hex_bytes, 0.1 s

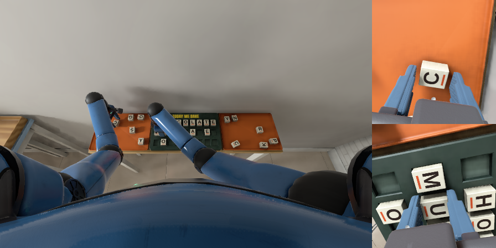R -140 782 366, 0 100 -1, 0 1 100, 37. L -442 789 434, 0 100 0, 25 0 97, 50. Base. Head 0 62. Camera 821, 0 88 47, 100 0 0

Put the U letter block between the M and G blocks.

8008018097E87FA7FF75180080181380C818801E4B800800800800800
